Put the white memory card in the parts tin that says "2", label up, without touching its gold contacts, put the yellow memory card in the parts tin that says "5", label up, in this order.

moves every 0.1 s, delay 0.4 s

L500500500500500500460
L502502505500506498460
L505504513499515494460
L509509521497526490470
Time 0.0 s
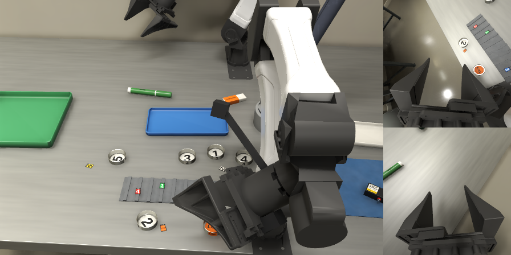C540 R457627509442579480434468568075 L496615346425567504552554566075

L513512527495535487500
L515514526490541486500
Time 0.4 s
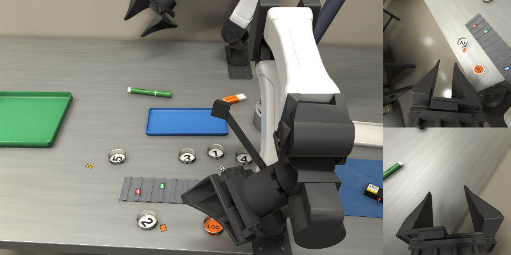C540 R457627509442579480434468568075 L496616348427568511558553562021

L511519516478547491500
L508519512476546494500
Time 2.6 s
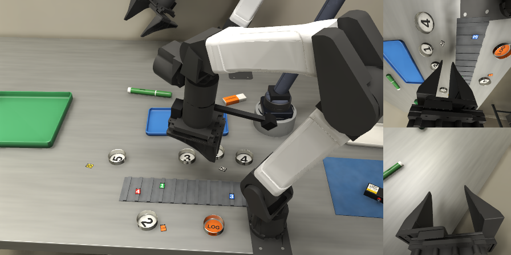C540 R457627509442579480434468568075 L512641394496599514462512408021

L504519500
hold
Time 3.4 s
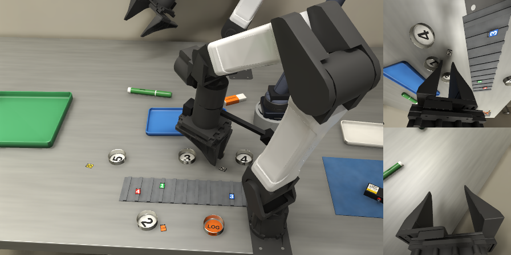C540 R457627509442579480434468568075 L514650399493599511447506415021

L517502488
hold
L511502491
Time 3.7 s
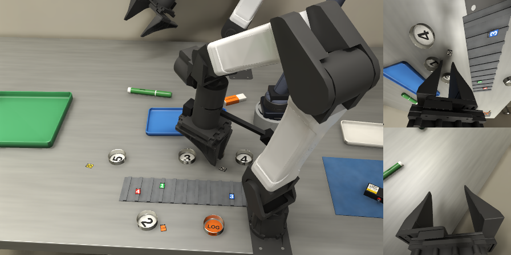C540 R457627509442579480434468568075 L515650398495599510447506416021

hold
L506501494
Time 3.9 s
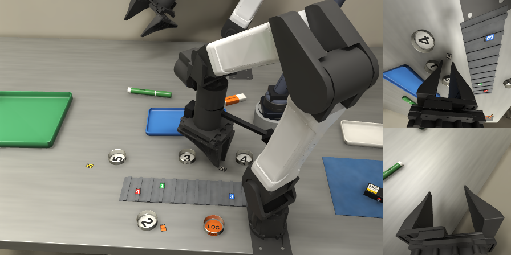C540 R457627509442579480434468568075 L516650398499600509446507416021

L500502499498500497500
L495504505496499497500
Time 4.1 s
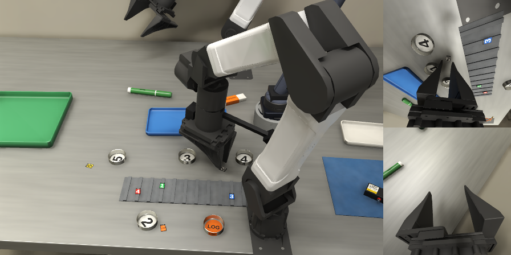C540 R457627509442579480434468568075 L517650397500600508445507417021

L493506506494498496500
L492507507494498496500
L489508507497498499500
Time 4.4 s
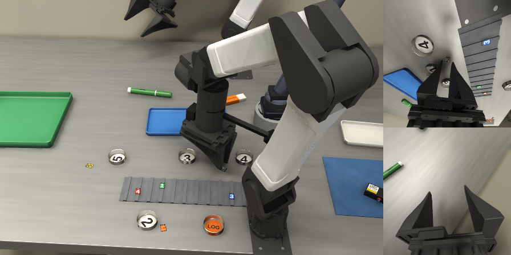C540 R457627509442579480434468568075 L517651397500600508446507416021

L489510504498499502500
L488511504
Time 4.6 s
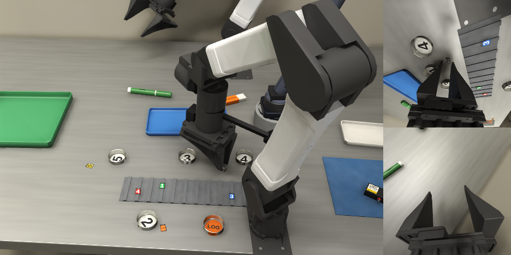C540 R457627509442579480434468568075 L518652396503600504446505416021

hold
hold
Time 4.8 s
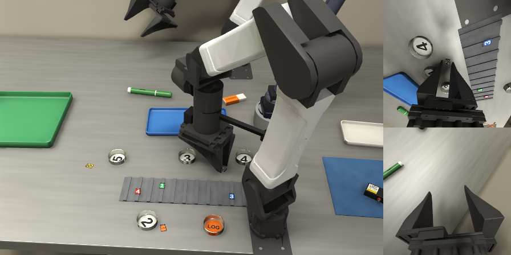C540 R457627509442579480434468568075 L517653397505600501446504416021

L492505504504499505500
L495501504507499505500
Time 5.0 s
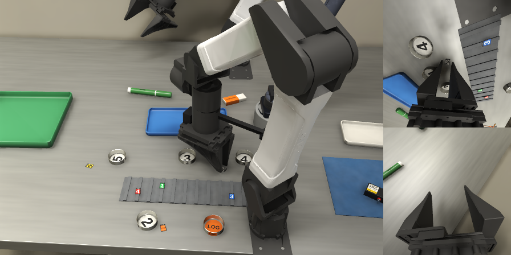C540 R457627509442579480434468568075 L517653397506600500446503416021

L494499505509499506500
L492499506509498507500
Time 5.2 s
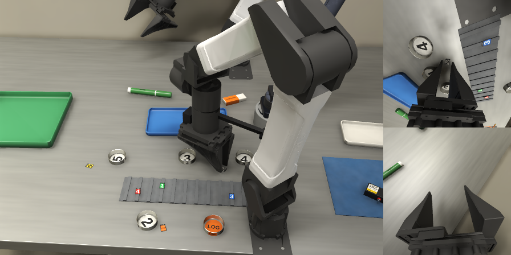C540 R457627509442579480434468568075 L517653397506600500446503416021

L490499508
L489500509504498504500
L491504505500499502500
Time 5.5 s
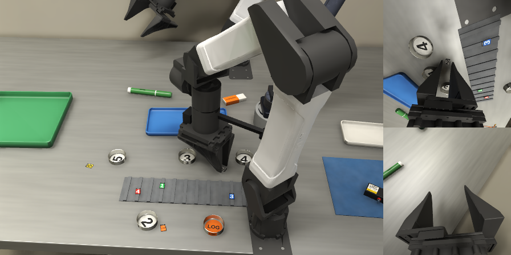C540 R457627509442579480434468568075 L517653397505600501447504416021

L493506501498499501500
L493509499497499501500
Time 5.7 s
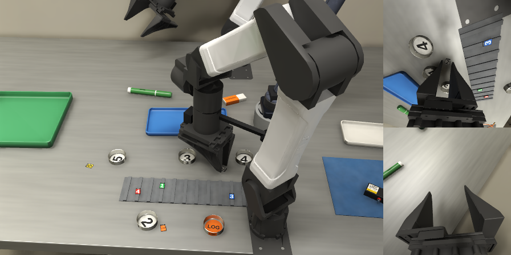C540 R457627509442579480434468568075 L516652397503600505447506416021

L492510498497499502500
L491511498
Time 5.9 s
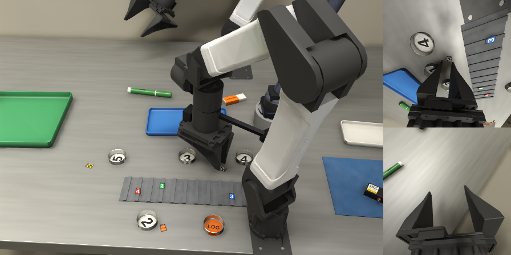C540 R457627509442579480434468568075 L516652398502600507447507416021

L491511498498499503500
hold
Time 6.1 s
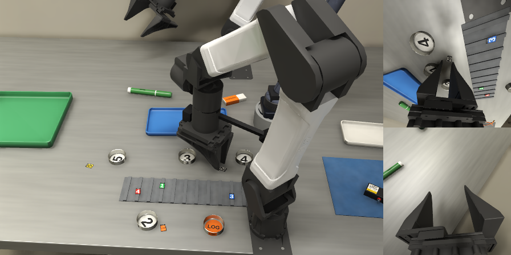C540 R457627509442579480434468568075 L516653398502600506447506415021

hold
L492511498498499503496
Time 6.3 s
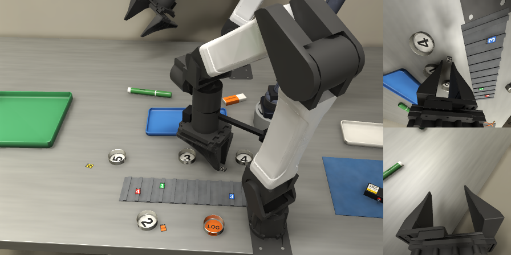C540 R457627509442579480434468568075 L516653398502600505447506415021

hold
L493511500499499503496
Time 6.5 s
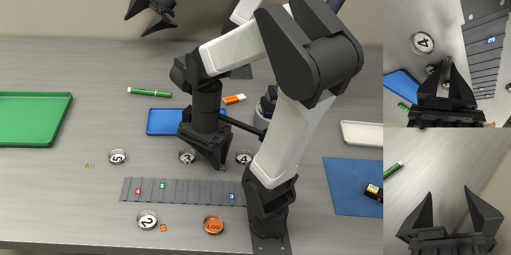C540 R457627509442579480434468568075 L516653398502600505447506415021

hold
L493510500499499502496
hold
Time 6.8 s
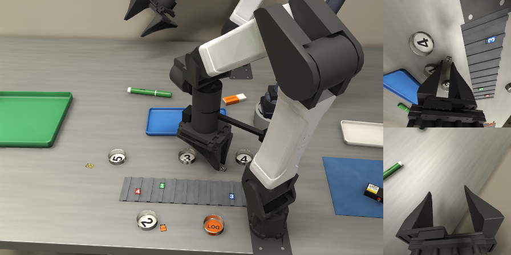C540 R457627509442579480434468568075 L515653397502600504447505415017

L493511500499499502497
hold
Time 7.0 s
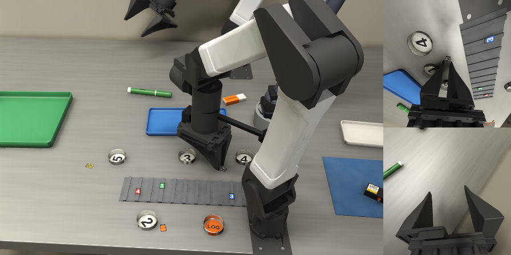C540 R457627509442579480434468568075 L515653397502600504447504415014

hold
hold
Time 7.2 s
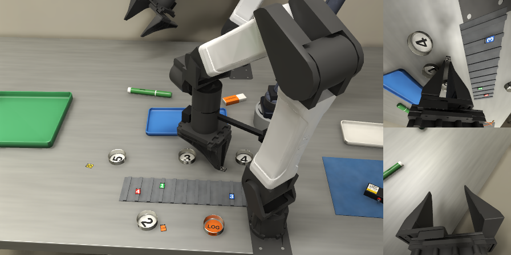C540 R457627509442579480434468568075 L515653397502600504447505415011

L498504498501500502500
L501497497504500503500
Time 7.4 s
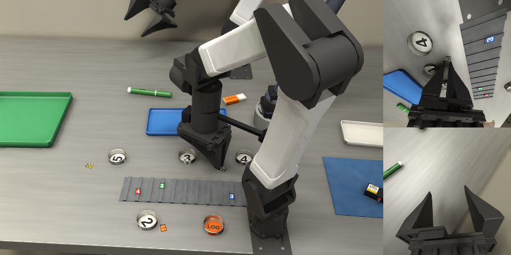C540 R457627509442579480434468568075 L515653397502600504447505415010

L502491496508500506500
L501483494512500509500
L497470486509496509500
L490462475504492507500
L473468465503487506500
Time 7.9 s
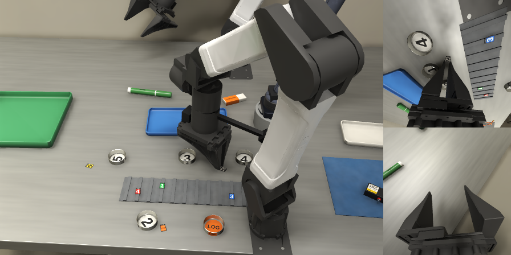C540 R457627509442579480434468568075 L516652397501600506447506415010

L453475462505484508500
L435484460506483513500
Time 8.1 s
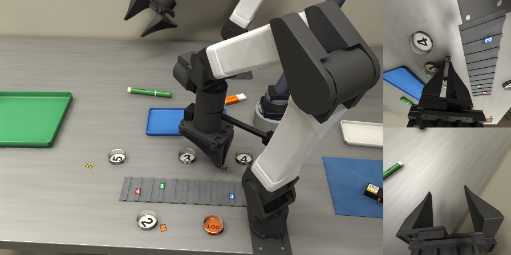C540 R457627509442579480434468568075 L515648397494599515447510416010

L426490457505484516500
L422492454503485518500
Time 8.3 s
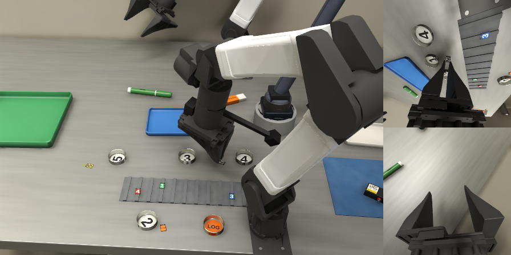C540 R457627509442579480434468568075 L512644393491598517453510412010

L419492452501486519500
L422495454500488518500
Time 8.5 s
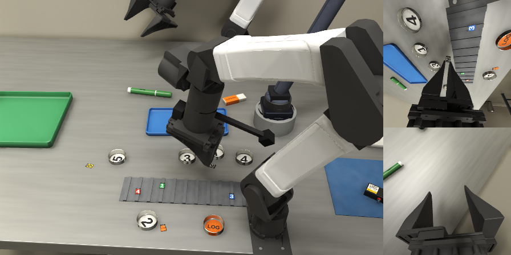C540 R457627509442579480434468568075 L504642387485597516465510407010

L432501459499491516500
L456513470499496509500
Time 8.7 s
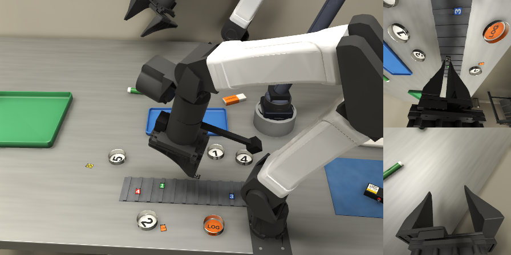C540 R457627509442579480434468568075 L495642379478596515477509403010

L481522482500500501500
L493520491501502498500
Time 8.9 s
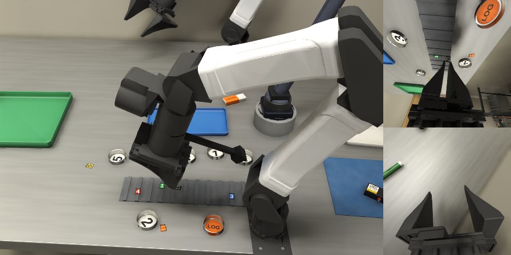C540 R457627509442579480434468568075 L485642371471595511486507401010

L500516497
hold
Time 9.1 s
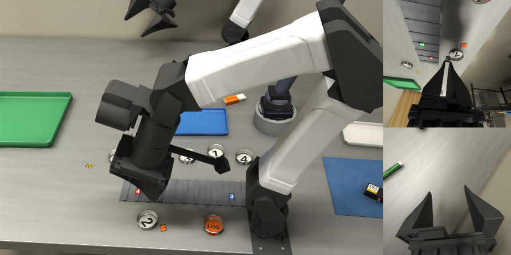C540 R457627509442579480434468568075 L478643365466594508491505401010

hold
L498506498501499498500
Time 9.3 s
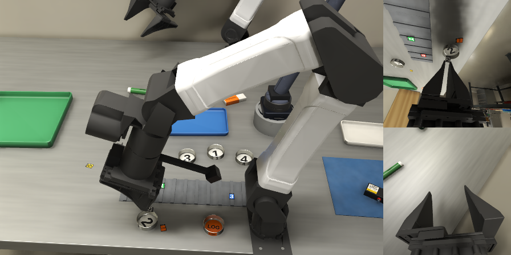C540 R457627509442579480434468568075 L476645363466594508492505400010

L496507496500497496500
L496511495500497494500
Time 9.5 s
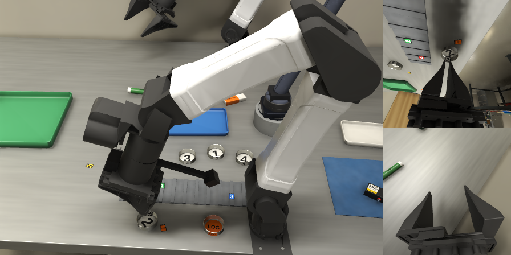C540 R457627509442579480434468568075 L477647363468594508491505401010

L495513495500497492500
L494511496500498493500
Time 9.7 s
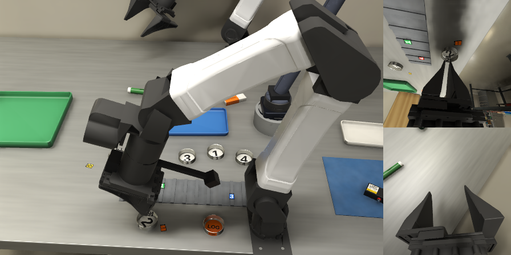C540 R457627509442579480434468568075 L477647363468594508491505401010

L492508496500498495500
L492505497
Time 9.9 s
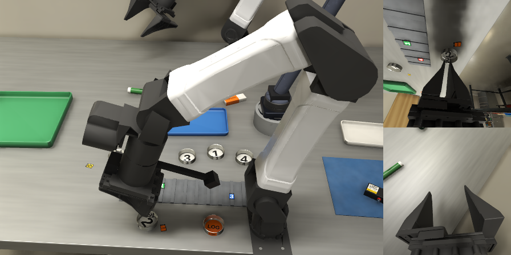C540 R457627509442579480434468568075 L478649363471596508492506401010

hold
hold
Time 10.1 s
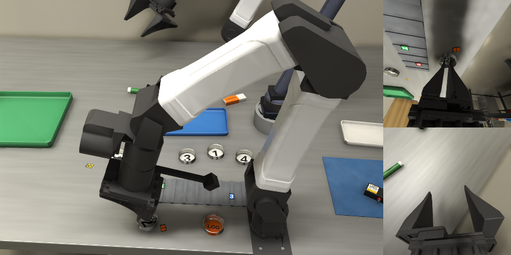C540 R457627509442579480434468568075 L478651362476597507493506400010

hold
L496500499500499501505
